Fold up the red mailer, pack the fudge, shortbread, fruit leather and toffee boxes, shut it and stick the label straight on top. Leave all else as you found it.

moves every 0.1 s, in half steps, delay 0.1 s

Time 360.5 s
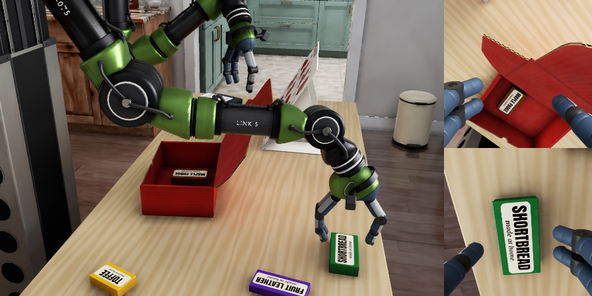C524 R562635444500600500402500522071t500455646i512543647m488544647e460561446 L510584543500600501547501412070t500544645i512457647m488457647e429574553

R500552506
R497548501
R497534501
hold
hold
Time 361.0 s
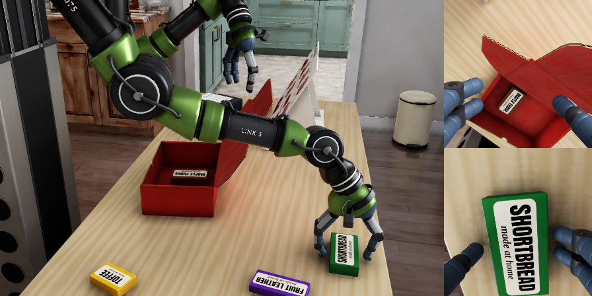C524 R562645445500600500403500522071t500455646i512543647m488544647e464558447 L511584543500600501547501412070t500544645i512457647m488457647e429574553

R498500499
hold
Rt500504500i500495500m500495500
hold
Rt500504500i500495500
Rt500505500i500495500m500495500
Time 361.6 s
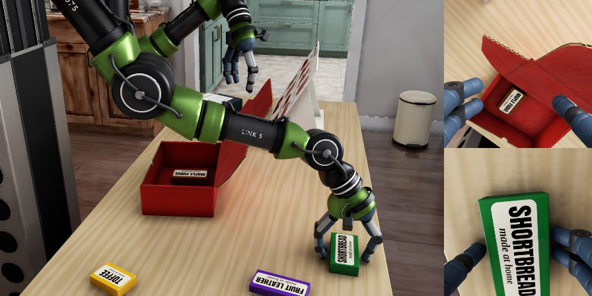C524 R562646445500600500403500522065t500459646i512540647m488541647e465558447 L510584543500600501547501412070t500544645i512457647m488457647e429574553

Ri500495500m500495500
Rt500505500i500495500m500495500
Rt500505500i500495500m500495500
Rt500505500i500495500m500495500
Rt500501500i500499500m500495500
Rt500502499i500499499m500499499
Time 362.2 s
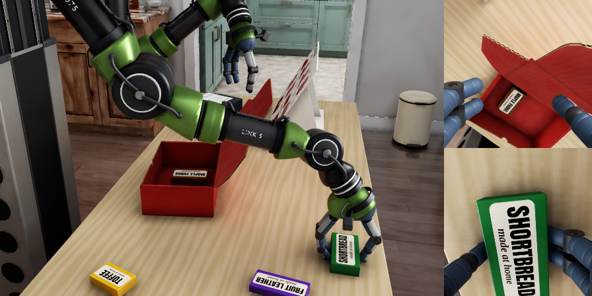C524 R562646445500600500403500522053t500464646i512534647m488534647e465558447 L511584543500600501547501412070t500544645i512457647m488457647e429574553

Rt500506498i500496499m500497499
Rt500510498i500493499m500495499
Rt500510498m500493499
Ri500492499
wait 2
R498480499
R498460499
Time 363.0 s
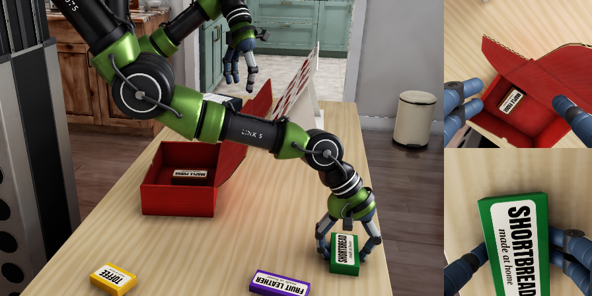C524 R562645445500600500403500522051t500466645i512534646m488534646e464558447 L511584543500600501547501412070t500544645i512457647m488457647e429574553

R498432499
R498412499
R498394499
R498392499
R497418501
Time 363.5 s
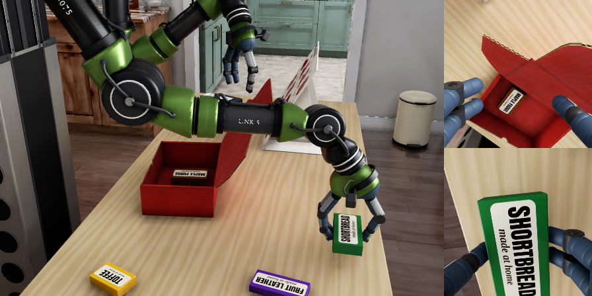C524 R562631445500600500403500522051t500466645i512534646m488534646e460561447 L510584543500600501547501412070t500544645i512457647m488457647e429574553

R497452501
hold
hold
hold
hold
R497502497500526494500
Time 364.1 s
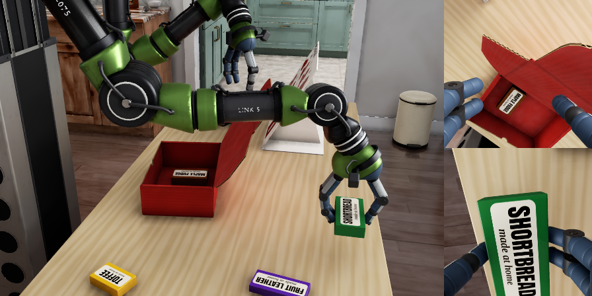C524 R562623445500600500403500522051t500466645i512534646m488534646e459562447 L511584543500600501547501412070t500544645i512457647m488457647e429574553

R498506493500554489500
R496510492501576485500
R496510492502584484500
R496510492502586484500
R497510490504586484500
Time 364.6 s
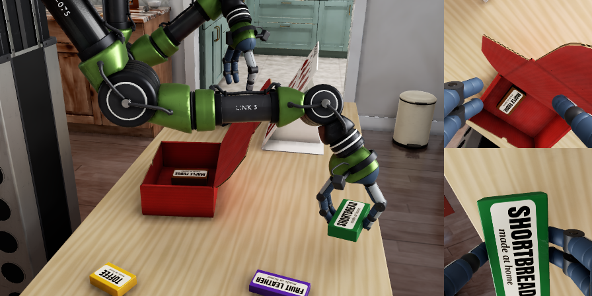C524 R562625444506600500415505553051t500466645i512534646m488534646e458562448 L511584543500600501547501412070t500544645i512457647m488457647e429574553

R496508492505586485500
R494510492508588484500
R493510491510588484500
R493510491511588487500
R493508491513586488500
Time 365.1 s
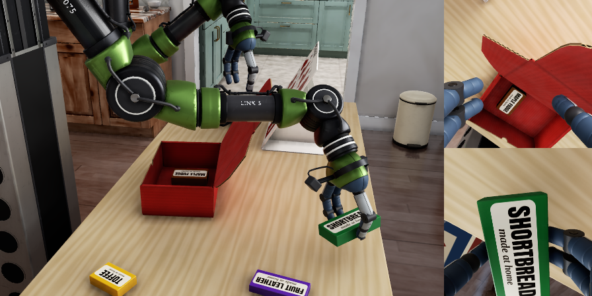C524 R562628442516599497466508594051t500466645i512534646m488534646e462560451 L511584543500600501547501412070t500544645i512457647m488457647e429574553

R493508491512586490500
R491508490514586490500
R488508492516586491500
R486510491518586492500
R486508491518586492500
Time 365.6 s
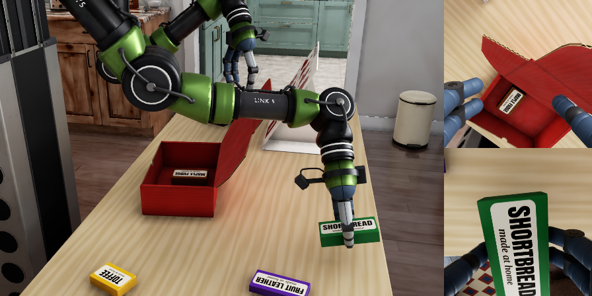C524 R560630441521598496519500598051t500466645i512534646m488534646e468556452 L511584543500600501547501412070t500544645i512457647m488457647e429574553

R486508491519586494500
R486508493519586494500
R484508492521586495500
R481508493520586497500
R480506491520586497500
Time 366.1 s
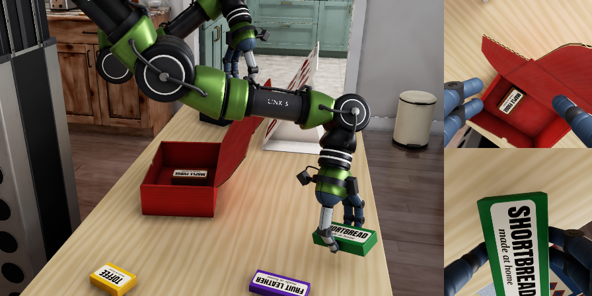C524 R558632440524597495570486570051t500466645i512534646m488534646e474551449 L511584543500600501547501412070t500544645i512457647m488457647e429574553

R477506492520586499500
R475506493522586499500
R475506493522586499500
R472506494521586501500
R470506494521586501500
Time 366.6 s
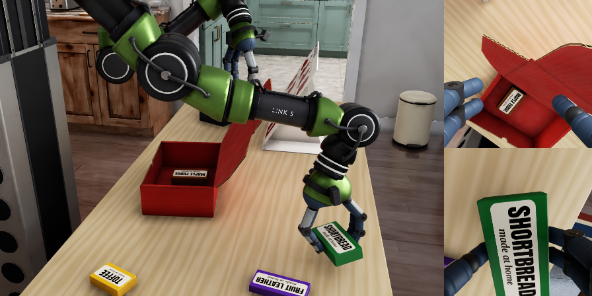C524 R554634438522597495597478511051t500466645i512534646m488534646e476550444 L511584543500600501547501412070t500544645i512457647m488457647e429574553

R466506494520586503500
R462504495520586505500
R457502495519586507500
R450502497517586506500
R444502497517586506500
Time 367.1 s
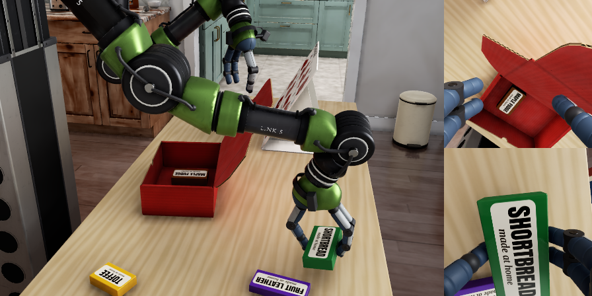C524 R548635437518598496589482457051t500466645i512534646m488534646e471554440 L511584543500600501547501412070t500544645i512457647m488457647e429574553

R434500500514586507500
R421498501514586509500
R406496507513586511500
R388490511512586513500
R370486519510582512500
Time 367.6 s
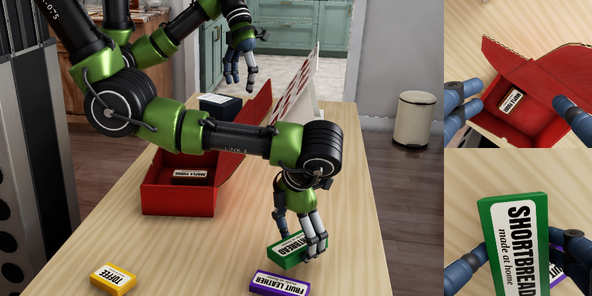C524 R533635437510600498545494411051t500466645i512534646m488534646e448567439 L511584543500600501547501412070t500544645i512457647m488457647e429574553

R354480528509572512500
R344476538505560510500
R342472550503546510500
R345468559502532507500
R352464575502520505500
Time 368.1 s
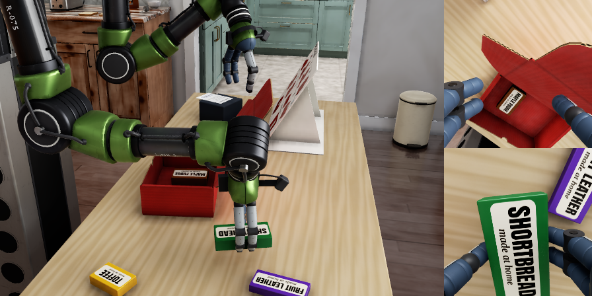C524 R504632444502600499502499400051t500466645i512534646m488534646e416574445 L510584543500600501547501412070t500544645i512457647m488457647e429574553

R362460589501512503500
R379458607
R399458623
R423458638
R446462651
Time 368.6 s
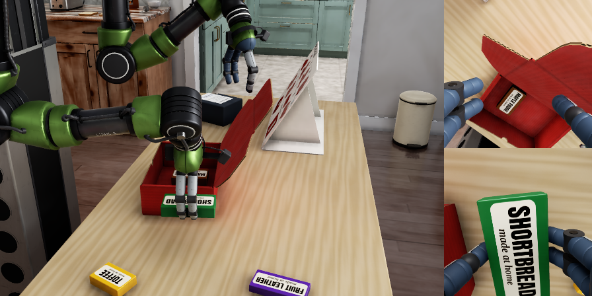C524 R479624463500600499495499400051t500466645i512534646m488534646e391571444 L510584543500600501547501412070t500544645i512457647m488457647e429574553

R468466661
R486476665
R501496664
R511514653
R512520610
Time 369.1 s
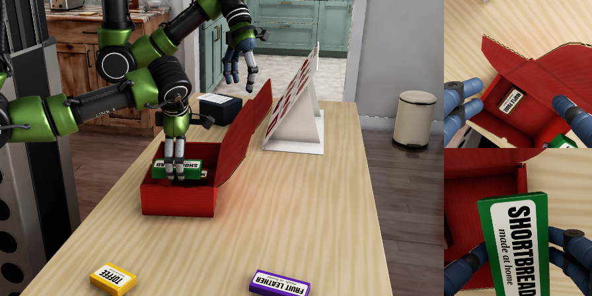C524 R474619494500600499495499400051t500466645i512534646m488534646e399572438 L511584543500600501547501412070t500544645i512457647m488457647e429574553

hold
R504506525
hold
R499500502
hold
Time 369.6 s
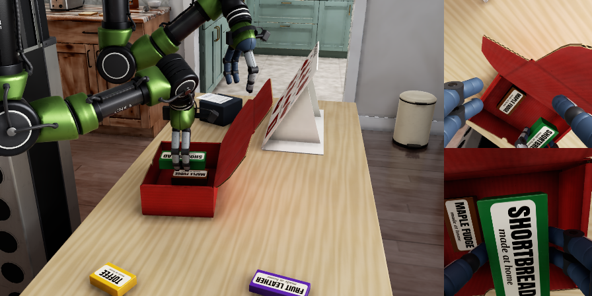C524 R476622505500600500495500400051t500466645i512534646m488534646e404573439 L511584543500600501547501412070t500544645i512457647m488457647e429574553

R500504500
R500526500
R502554501502500501500
R502576501
R502586501
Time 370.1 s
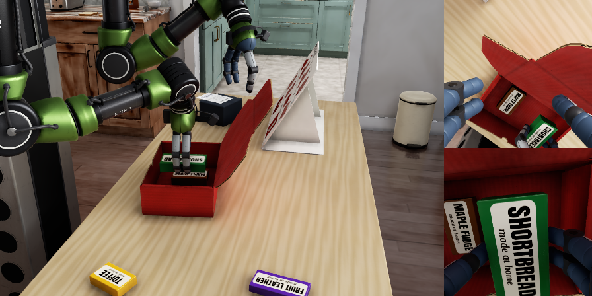C524 R476625505500600500495500400051t500466645i512534646m488534646e404573439 L511584543500600501547501412070t500544645i512457647m488457647e429574553

R500586500
R500582500
R497566501
R497546501
hold
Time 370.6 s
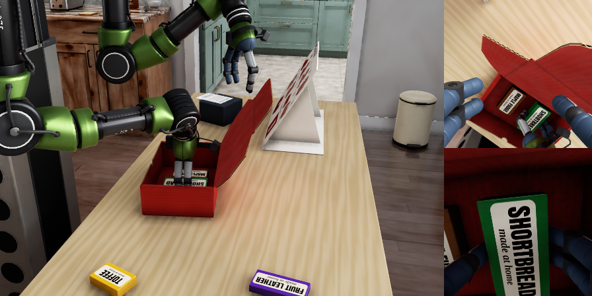C524 R476642505499600501495501400051t500466645i512534646m488534646e405573440 L511584543500600501547501412070t500544645i512457647m488457647e429574553

R498510499
hold
hold
hold
R498500499t500504500i500496500m500496500
Rt500501500i500499500m500499500
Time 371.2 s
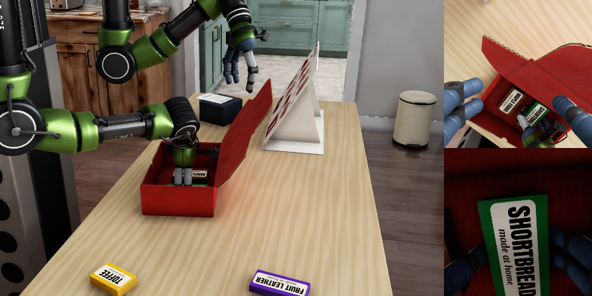C524 R476645505500600501495501400051t500466645i512534646m488534646e405573440 L511584543500600501547501412070t500544645i512457647m488457647e429574553

Rt500498500i500502500m500502500
Rt500497500i500503500m500503500
Rt500497500i500504500m500504500
Rt500492500i500509500m500508500
Ri500510500
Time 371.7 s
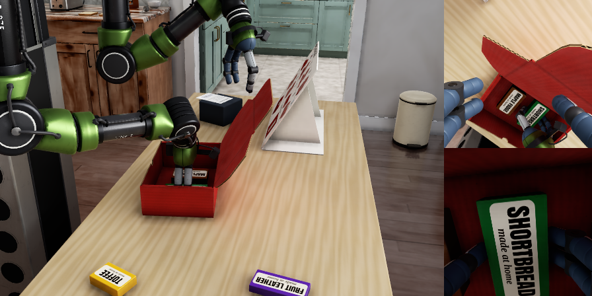C524 R476645505500600501495501400058t500462645i512537646m488537647e405573440 L511584543500600501547501412070t500544645i512457647m488457647e429574553

Rt500494500i500510500m500507500
Ri500507500
Rm500502500
hold
hold
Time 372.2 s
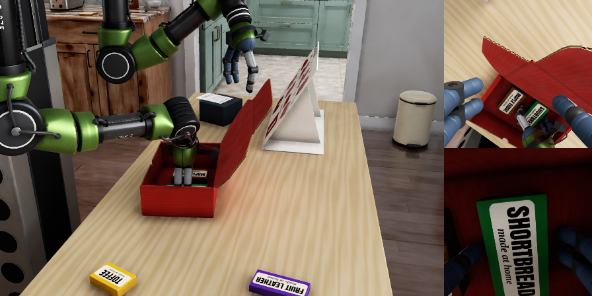C524 R476645505500600501495501400074t500455645i512547647m488545647e405573440 L511584543500600501547501412070t500544645i512457647m488457647e429574553

Ri500500499
Ri500499500
R498490499i500497500
R498472499
R498446499i500497500m500499500
R498418499
R498398499
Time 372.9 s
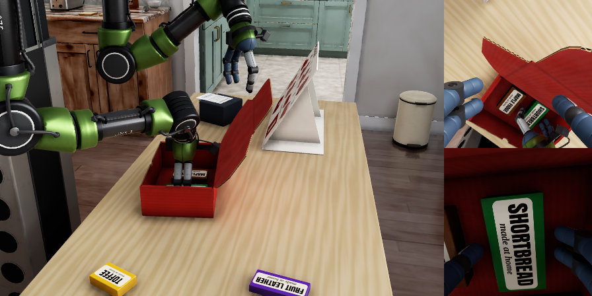C524 R476640505500600501495501400072t500455645i512545646m488545647e405573440 L511584543500600501547501412070t500544645i512457647m488457647e429574553

R498386499
R498400499
R498434499
hold
hold
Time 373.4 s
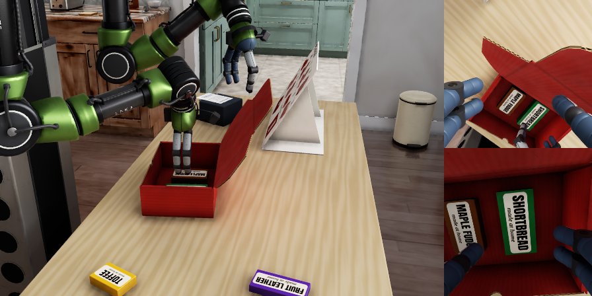C524 R476622505500600501495501400072t500455645i512544646m488544647e404573440 L511584543500600501547501412070t500544645i512457647m488457647e429574553

hold
hold
R511482453500504500500t500503500i500497500m500497500
R524468404500510500500t500506500i500496500m500496500
R535466362500514500500t500503500i500497500m500497500
R539474342498516499500t500506500i500495500m500495500
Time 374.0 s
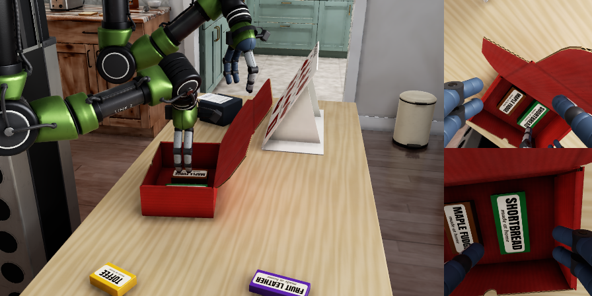C524 R479619497500600501492501400066t500459645i512542646m488542647e401573440 L511584543500600500547500412070t500544645i512457647m488457647e429574553

R544486335498516499500t500499500i500500501m500499500
R547494332498516499500
R552502332498516499500i500502500
R557508334498514499500m500501500
R571518343498512499500
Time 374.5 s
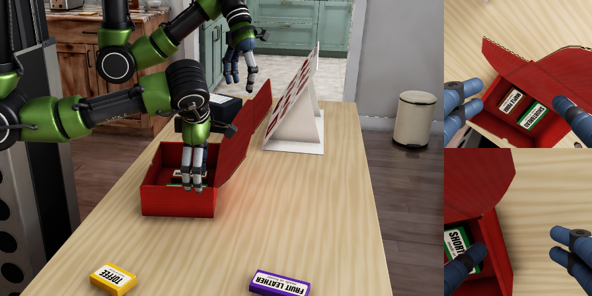C524 R487616468500600501482501402065t500459645i512541647m488540647e399573445 L510584543500600501547500412070t500544645i512457647m488457647e429574553

R589524353496510499500
R605526366496512499500
R621524375498514499500
R629522383498516499500
R631526390498518499500
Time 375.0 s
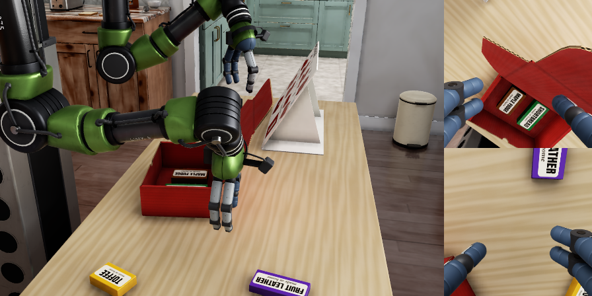C524 R508621438500600501473501404065t500458645i512541647m488540647e423573443 L511584543500600501547501412070t500544645i512457647m488457647e429574553

R621544399498518499500
R603560414498516499500
R568552441
R535532468
hold
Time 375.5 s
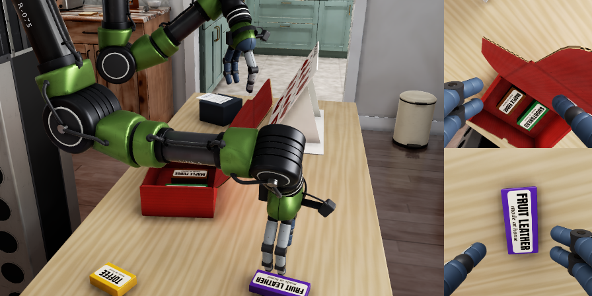C524 R528630421499600501464501407065t500458645i512541647m488540647e441569435 L511584543500600501547501412070t500544645i512457647m488457647e429574553

hold
hold
hold
hold
hold
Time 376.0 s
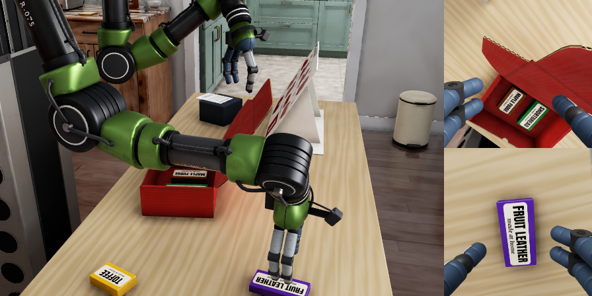C524 R530631420500600500463500407065t500458645i512541647m488540647e443568434 L510584543500600501547501412070t500544645i512457647m488457647e429574553

R499500502
R501500503
hold
hold
hold
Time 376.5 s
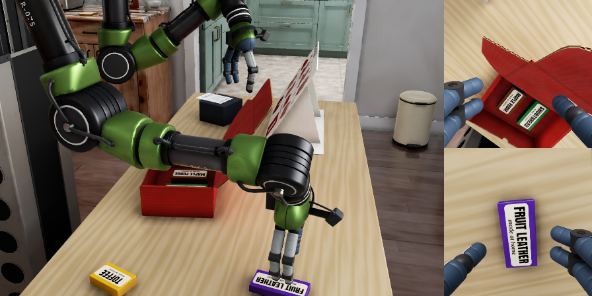C524 R530632420500600500463500407065t500458645i512541647m488540647e443568434 L510584543500600501547501412070t500544645i512457647m488457647e429574553

hold
R488520504
R480542508500502500500
R478556507
R485556505
R493554502
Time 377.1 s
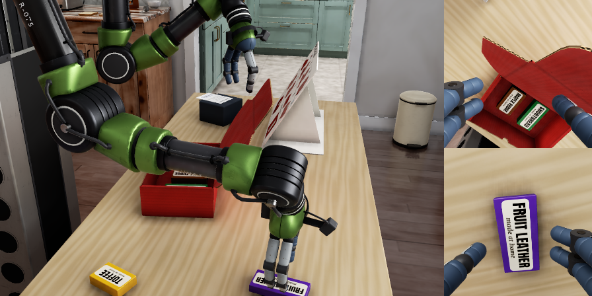C524 R528639421500600500462500407065t500458645i512541647m488540647e441569435 L510584543500600501547501412070t500544645i512457647m488457647e429574553

R496550501
R497536501
hold
hold
hold
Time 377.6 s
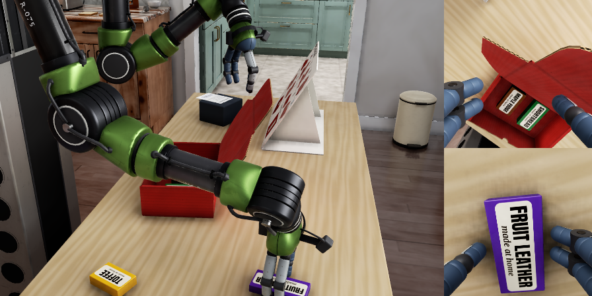C524 R527646421500600500462500407065t500458645i512541647m488540647e442568434 L511584543500600501547501412070t500544645i512457647m488457647e429574553

hold
Rt500505500i500495500m500495500
hold
Rt500505500i500495500m500495500
Rt500505500i500495500m500495500
Rt500505500i500495500m500495500
